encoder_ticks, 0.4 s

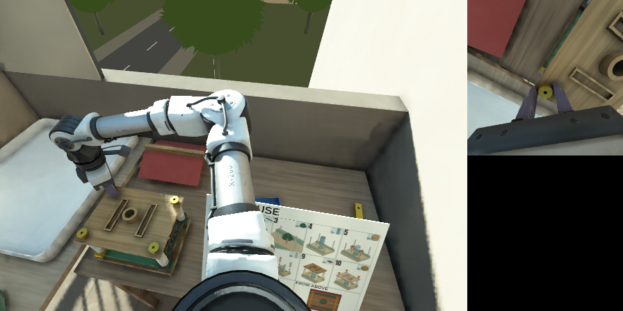R joints -3 98 -100 95 -83 79 146, 592 408 171, 0 1 -100, -77 -64 -1, 33. Torso joints 668. Base. Camera 249 7 720, 68 6 -73, 9 -100 0
2019,3169,912,3131,1108,2949,3714,33,668,0,0,2048

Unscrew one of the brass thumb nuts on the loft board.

2020,3157,922,3127,1100,2962,3348,17,668,0,0,2048
